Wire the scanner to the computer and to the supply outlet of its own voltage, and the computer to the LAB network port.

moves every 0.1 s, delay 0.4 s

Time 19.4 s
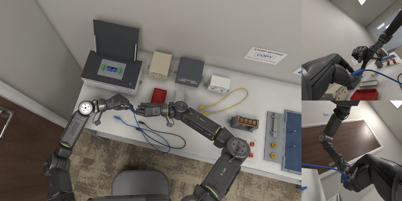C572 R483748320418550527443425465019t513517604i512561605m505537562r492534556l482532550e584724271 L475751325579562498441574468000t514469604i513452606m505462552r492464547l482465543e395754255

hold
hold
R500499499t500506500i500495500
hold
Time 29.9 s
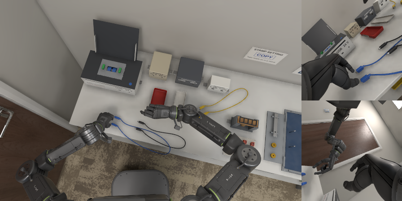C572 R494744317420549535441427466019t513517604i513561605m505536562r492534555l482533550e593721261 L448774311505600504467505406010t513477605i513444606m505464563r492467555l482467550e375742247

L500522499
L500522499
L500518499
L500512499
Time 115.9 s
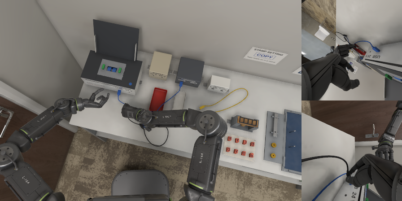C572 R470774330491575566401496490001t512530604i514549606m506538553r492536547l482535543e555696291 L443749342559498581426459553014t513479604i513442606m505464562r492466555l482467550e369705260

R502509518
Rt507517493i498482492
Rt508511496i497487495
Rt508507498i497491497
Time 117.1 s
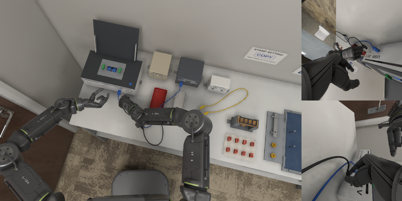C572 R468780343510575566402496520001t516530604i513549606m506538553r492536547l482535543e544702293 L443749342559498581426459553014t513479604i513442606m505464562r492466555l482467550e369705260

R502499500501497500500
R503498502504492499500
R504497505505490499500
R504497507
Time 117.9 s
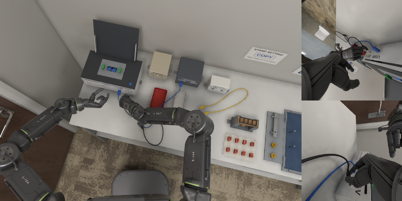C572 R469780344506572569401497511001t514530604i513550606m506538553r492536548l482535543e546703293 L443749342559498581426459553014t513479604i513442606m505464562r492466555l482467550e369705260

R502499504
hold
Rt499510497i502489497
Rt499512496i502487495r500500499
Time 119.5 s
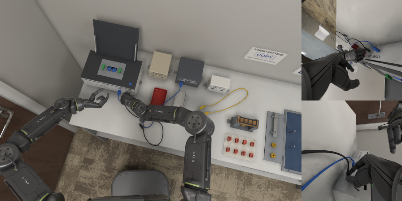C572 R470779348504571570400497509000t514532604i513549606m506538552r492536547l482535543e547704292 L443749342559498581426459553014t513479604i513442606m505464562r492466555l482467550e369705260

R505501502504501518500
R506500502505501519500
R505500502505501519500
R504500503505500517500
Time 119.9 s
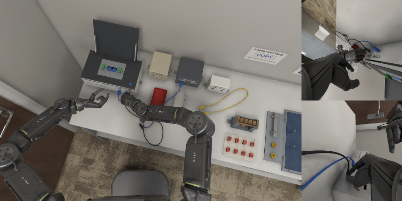C572 R469779348501571571401493508000t514532604i513549606m506538552r492536547l482535543e548705292 L443749342559498581426459553014t513479604i513442606m505464562r492466555l482467550e369705260

R503500503502500505500
R501500503499500492500
R499499503497500482500
R499499504496501478500e465437525
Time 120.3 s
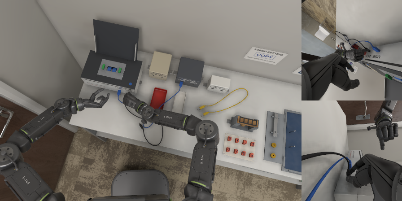C572 R470780348486566574405471508000t513532604i514549606m506538552r492536547l482535543e558722286 L444749342559498581426459553014t513479604i513442606m505464562r492466555l482467550e369705260

R500498504495501477500e458435521
R501498504495501477500e453439516
R501498504495501477500e449447509
R501499504495501477500e446452503
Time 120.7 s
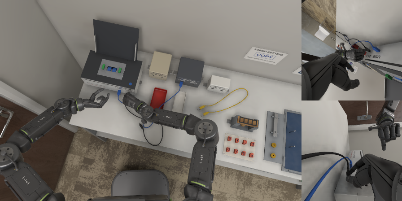C572 R470780348494569572402483508000t513532604i514549606m506538552r492536547l482535543e554715289 L444749342559498581426459553014t513479604i513442606m505464562r492466555l482467550e369705260

R500499504495501476500e440458498
R501499504495501479500e442465494
R501498503498500491500e478489498
R503498503501500504500e520514502
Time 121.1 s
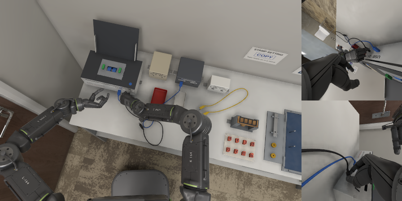C572 R469780348510572568401507508000t513532604i514549606m506538552r492536547l482535543e543700293 L443749342559498581426459553014t513479604i513442606m505464562r492466555l482467550e369705260

R505499502503501514500e549536504
R506500503505501518500e554547501 Le501501501
R506499503505501519500e550549496
R505499503505500518500e543546492
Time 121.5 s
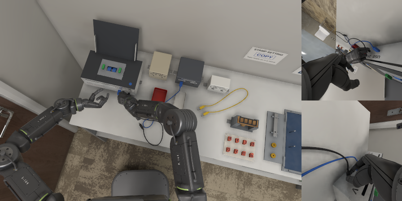C572 R469780348523572566403524507000t513532604i514549606m506538552r492536547l482535543e530690293 L443749342559498581426459553014t513479604i513442606m505464562r492466555l482467550e369705260

R505499503504500513500e528532493
Re515518495
R503500504
hold
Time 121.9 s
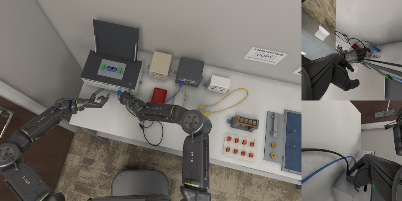C572 R470780348510573568401505509000t513532603i514549606m506538552r492536547l482535543e543702293 L444749342559498581426459553014t513479604i513442606m505464562r492466555l482467550e369705260

hold
R502500503502501506500
R503500503504501513500
R504501503505500517500
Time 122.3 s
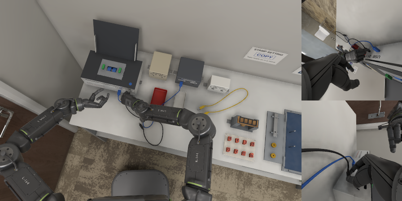C572 R470779348504571570400497508000t513532603i514549606m506538552r492536547l482535543e551710291 L443749342559498581426459553014t513479604i513442606m505464562r492466555l482467550e369705260

R505501503505500519500
R505501503505500519500
R504501503505501517500
R503500504502500505500
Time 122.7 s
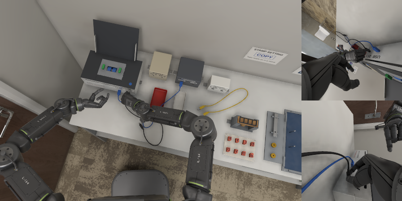C572 R470779348496569572402485509000t513532603i514549606m506538552r492536547l482535543e556719288 L443749342559498581426459553014t513479604i513442606m505464562r492466555l482467550e369705260

R501500504499500492500
R499499504497500482500
R499499504495501479500
R500499504495501477500
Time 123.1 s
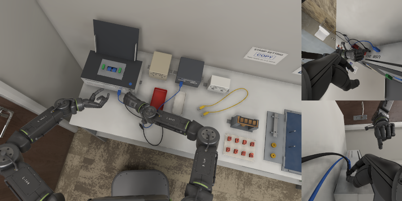C572 R470780348484565574406467508000t513532603i514549606m506538552r492536547l482535543e561732282 L444749342559498581426459553014t513479604i513442606m505464562r492466555l482467550e369705260

R500499504495501477500
R501499505495500476500
R501499505495500476500t498523489e450449510 Le501501501
R501499505495501477500e448457505
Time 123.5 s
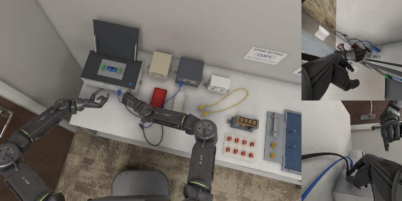C572 R469780348496570572401486508000t513532603i514549606m506538552r492536547l482535543e556721287 L444749342559498581426459553014t513479604i513442606m505464562r492466555l482467550e369705260

R501499505495501479500e455467500
R502499504498501491500e483491500
R504499504501501504500e515514500
R506499503503501514500
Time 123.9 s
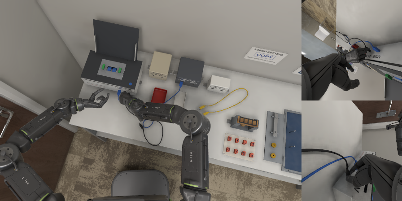C572 R469780349518572567402517508000t513532603i514549606m506538552r492536547l482535543e538698293 L443748342559498581426459553014t513479604i513442606m505464562r492466555l482467550e369705260

R507500503504500518500
R506500503505500519500
R505500503505500518500
R504500504504501512500
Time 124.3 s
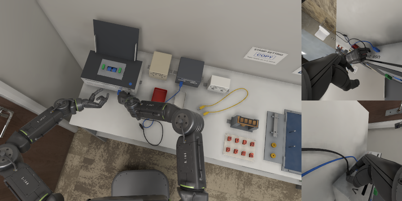C572 R469780349520572566402519508000t513532603i514549606m506538552r492536547l482535543e539699293 L443749342559498581426459553014t513479604i513442606m505464562r492466555l482467550e369705260

hold
hold
R502500503501500501500
hold
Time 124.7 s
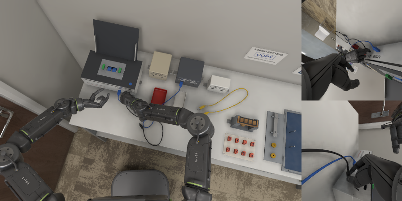C572 R470779349505572569400499509000t511532603i514549606m506538552r492536547l482535543e551712291 L444749342559498581426459553014t513479604i513442606m505464562r492466555l482467550e369705260

hold
R502500503502500506500
R503501503503500513500
R504501503504500517500
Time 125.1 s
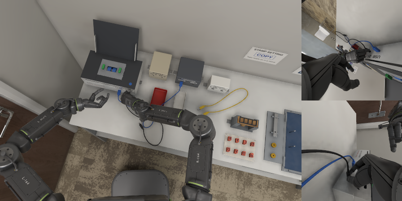C572 R470779349504571570400497509000t511532603i514549606m506538552r492536547l482535543e552713290 L443749342559498581426459553014t513479604i513442606m505464562r492466555l482467550e369705260

R504501503505500519500t502522490i505472485
R504501503506500519500
R503501502505500517500
R502500502502500505500
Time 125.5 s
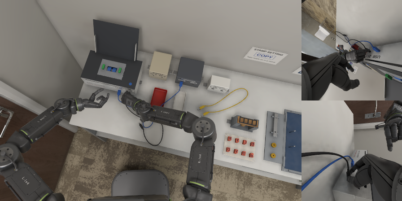C572 R470780349498570571401488509000t511532603i514549606m506538552r492536547l482535543e555717289 L443749342559498581426459553014t513479604i513442606m505464562r492466555l482467550e369705260

R500499503499500492500
R498499503497500483500
R498499503495500479500
R499499503495500477500e468437528
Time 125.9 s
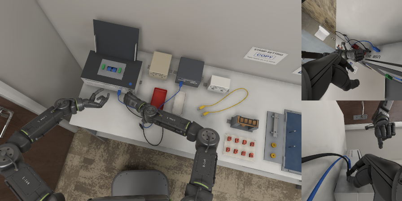C572 R470780349484565574406467508000t511532603i514549606m506538552r492536547l482535543e561735280 L444749342559498581426459553014t513479604i513442606m505464562r492466555l482467550e369705260

R499499503495500476500
R500500503495501476500
R500500504494501477500e453450512
R500500504494501477500e452459507 Le501501502
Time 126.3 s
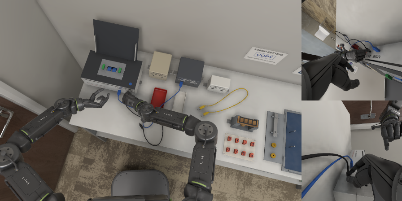C572 R470780349496569572401486508000t512532604i513549606m506538552r492536547l482535543e557724286 L444749342559498581426459553014t513479604i513442606m505464562r492466555l482467550e369705260

R500500504495501479500e458470502
R502500503498501490500e484493501
R503500502501500504500e514516499 Le501500501
R505500502503500514500e535534497
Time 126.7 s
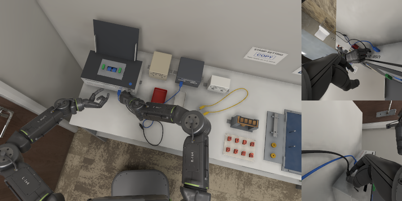C572 R469780349515572568401513508000t513531604i513549606m506538552r492536547l482535543e544704293 L443749342559498581426459553014t513479604i513442606m505464562r492466555l482467550e369705260

R506500502504500518500t498524489i505474486e539540494
R506500502505500519500e536540491 Le501498502
R505501502505500518500
R505501502504500512500
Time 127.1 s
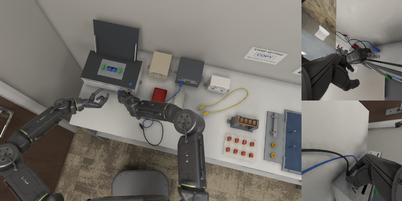C572 R469780349522572566403522508000t513531604i513548605m506538552r492536547l482535543e537699293 L443749342559498581426459553014t513479604i513442606m505464562r492466555l482467550e369705260

R504501503
hold
hold
hold
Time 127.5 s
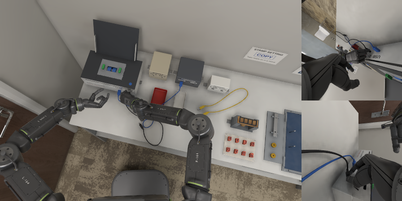C572 R470779349506572569400500509000t512531604i514548605m506538552r492536547l482535543e550712291 L443749342559498581426459553014t513479604i513442606m505464562r492466555l482467550e369705260

R502500501
R501500498
R501500497
R501500497t502523489
hold
R501500498500500501500t502517493i503479491
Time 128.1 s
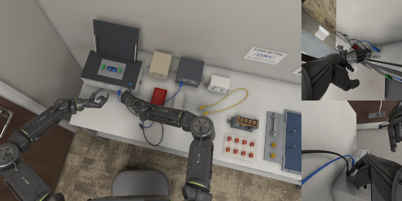C572 R470779349504571570400497509000t511532604i514548606m506538552r492536547l482535543e553716290 L443749342559498581426459553014t513479604i513442606m505464562r492466555l482467550e369705260

Rt501506498i501493498
Rt500499500i499500500
Rt500499500i499501499
Rt500498500i500501499
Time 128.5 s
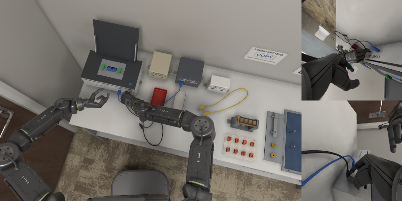C572 R470780349504571570400497509000t510532603i514548606m506538552r492536547l482535543e553716289 L443749342559498581426459553014t513479604i513442606m505464562r492466555l482467550e369704260

Rt500498500i500501500
Rt501495500i500505500m500500501r500499501l500499501
Rt502493501m500497503r500498503
Rt502495501m500499504r500499505l500498504
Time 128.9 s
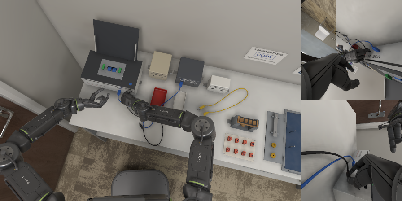C572 R470780349504571570400496509002t509530604i513551606m506538552r492536547l482535543e553717289 L443749342559498581426459553014t513479604i513442606m505464562r492466555l482467550e369704260

Rt502498501m500499506r500499504l500499503
Ri499500500m499500505
R501497497t501500500m499500505r500500502l500500501
R501494495m500500502r500500502l500500501
